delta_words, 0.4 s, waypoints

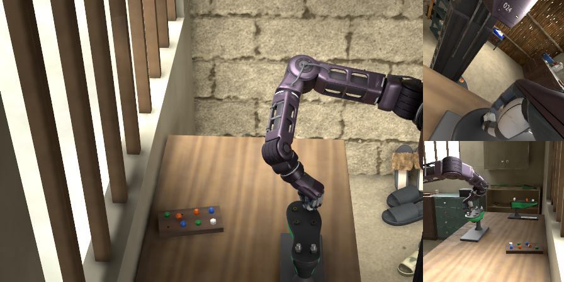R 239 1284 1452, 0 100 1, 95 0 -31, 4, tips 12 27 104, 13 49 105, 5 37 58, -8 34 52, -18 33 47. Base. Camera 1451, -1 59 81, 100 3 0

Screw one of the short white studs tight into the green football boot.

R up 1 away 1 cw 50 close 4t503521492i504479490m500500497r499500498l500501497 B500500500
